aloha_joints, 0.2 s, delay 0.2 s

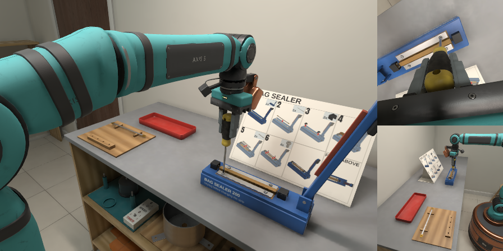R joints 19 -5 97 -1 89 12, 571 -174 218, -1 -1 -100, 51 86 -1, 31. Base. Camera -42 -281 518, 85 32 -42, 36 -93 2
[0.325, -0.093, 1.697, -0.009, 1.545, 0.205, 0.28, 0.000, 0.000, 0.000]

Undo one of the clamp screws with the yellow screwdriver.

[0.322, -0.098, 1.705, -0.014, 1.530, -0.858, 0.00, 0.000, 0.000, 0.000]
